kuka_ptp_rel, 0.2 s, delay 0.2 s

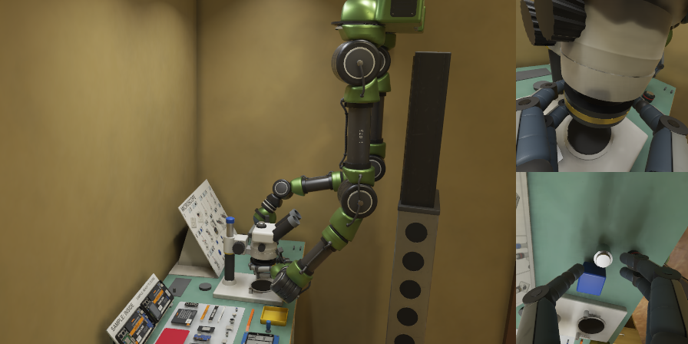R joints -7 -9 86 23 -42 144, 441 -150 859, 0 0 -100, -86 -51 0, 51, tips 0 -35 145, 12 33 147, -12 33 147. L joints 18 -10 51 83 -92 -40, 364 77 884, 77 -62 -16, -61 -79 10, 71, tips 0 45 145, 12 -53 147, -12 -32 146. Torso joints 832. Base. Camera -105 1579 1591, 31 -92 -23, -95 -32 3

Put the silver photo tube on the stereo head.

R: GRIP(38.8)
R: SET_thumb({thumb_x 0.0, thumb_y 10.5, thumb_z -2.1})
R: SET_index({index_x 0.0, index_y -7.9, index_z -2.1})
R: SET_middle({middle_x 0.0, middle_y -7.8, middle_z -1.6})
L: GRIP(56.0)
